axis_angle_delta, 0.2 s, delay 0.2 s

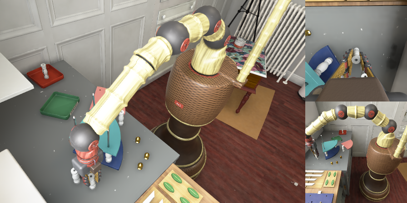R 818 38 829, -1 0 -100, 100 5 -1, 22. Base. Camera 997 371 1628, -59 -41 -70, -67 73 14

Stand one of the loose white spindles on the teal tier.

position: -0.2 -0.1 4.1; rotation: 0.62 -0.78 0.06 0.1; gripper: 0.0
base: 0.0 0.0 0.0
